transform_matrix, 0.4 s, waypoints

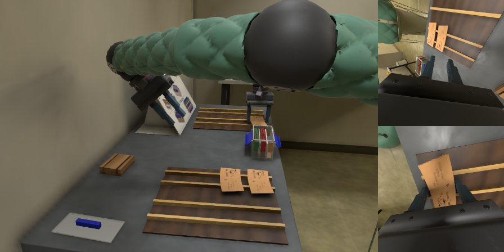R 584 -409 790, 0 -1 -100, 99 15 0, 68. L 815 114 958, -65 -7 -76, 75 7 -66, 30. Base. Camera 609 868 1221, 20 -91 -35, -98 -22 0
right matrix: -0.151 0.989 0.000 0.584 0.988 0.151 -0.006 -0.409 -0.006 0.000 -1.000 0.790; gripper: 0.068
left matrix: -0.102 0.752 -0.652 0.815 0.995 0.073 -0.071 0.114 -0.006 -0.655 -0.755 0.958; gripper: 0.030
base: 0.000 0.000 0.000

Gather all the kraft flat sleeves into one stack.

right matrix: -0.151 0.989 0.002 0.584 0.989 0.151 -0.006 -0.410 -0.006 0.001 -1.000 0.784
left matrix: -0.102 0.752 -0.652 0.815 0.995 0.072 -0.072 0.114 -0.007 -0.655 -0.755 0.958
